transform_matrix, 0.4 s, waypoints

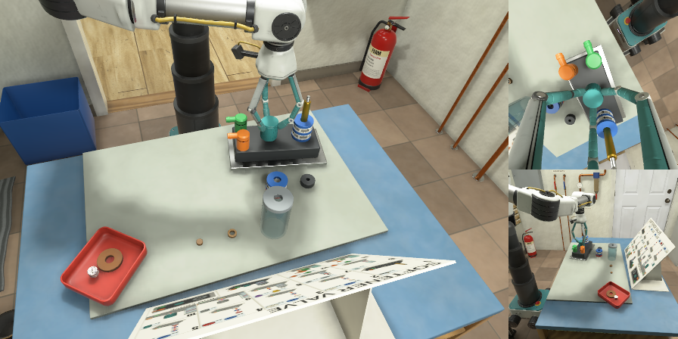R 461 104 908, 0 0 -100, -46 89 0, 34, tips 0 -24 199, 20 12 199, -20 11 199. Base. Camera 1054 -147 1484, -61 23 -76, 30 95 5
matrix: -0.886 -0.464 0.002 0.461 -0.464 0.886 0.000 0.104 -0.002 -0.001 -1.000 0.908; gripper: 0.034; thumb: 0.000 -0.024 0.199; index: 0.020 0.012 0.199; middle: -0.020 0.011 0.199
base: 0.000 0.000 0.000

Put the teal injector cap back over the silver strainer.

matrix: -0.701 -0.713 0.000 0.460 -0.713 0.701 0.002 0.105 -0.002 0.001 -1.000 0.907; gripper: 0.040; thumb: 0.000 -0.027 0.199; index: 0.023 0.013 0.199; middle: -0.023 0.013 0.199
base: 0.000 0.001 0.000
